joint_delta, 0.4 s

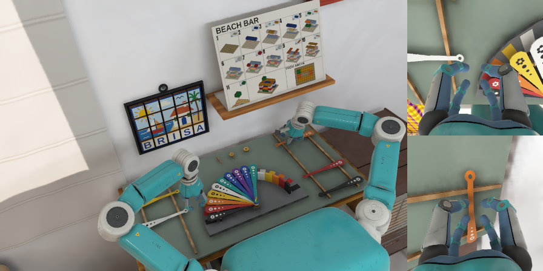R joints 110 75 -84 97 -90 73 -88, 604 -310 48, 43 0 -90, 64 -70 31, 32, tips 0 -23 124, 23 0 123, 0 23 123, -23 0 123. L joints 128 68 -92 111 -60 86 22, 433 193 71, 0 -1 -100, 72 -69 1, 33, tips 0 23 123, 23 0 123, 0 -23 123, -23 0 123. Torso joints 193. Base. Camera -361 352 1061, 73 -21 -64, -36 -93 -11

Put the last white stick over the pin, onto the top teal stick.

R501501500500500500500501t500501500i500500499m500500500r500500500 L521551438509493484781501t500500500i501500500m500499500r499500500 B500500500
